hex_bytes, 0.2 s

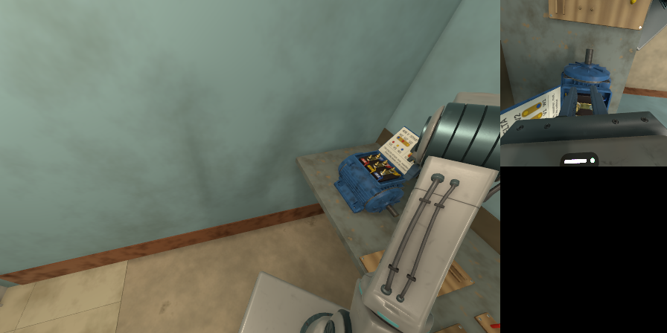R 553 504 439, 1 100 0, -90 1 -43, 23. Base. Camera 750, 0 73 69, 100 0 0

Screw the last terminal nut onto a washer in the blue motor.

9EF8D68D580B8134D5CB2800800800
